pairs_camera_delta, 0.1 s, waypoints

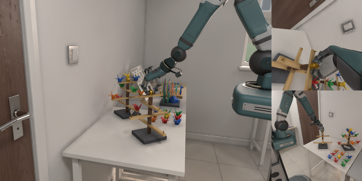R 78 6 1069, -5 83 56, -100 -2 -6, 20, tips 13 29 124, 23 63 124, 6 64 125. Base. Camera 506, 3 -97 -23

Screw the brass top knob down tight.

position x=+0 y=+1 z=+2 rotation rx=-4.4 ry=+4.8 rz=+0.8 grip=-15 thumb thumb_x=+4 thumb_y=+25 thumb_z=-9 index index_x=-1 index_y=-10 index_z=-3 middle middle_x=+0 middle_y=-11 middle_z=-4 | base forward=+0 left=+0 turn_left=+0.0
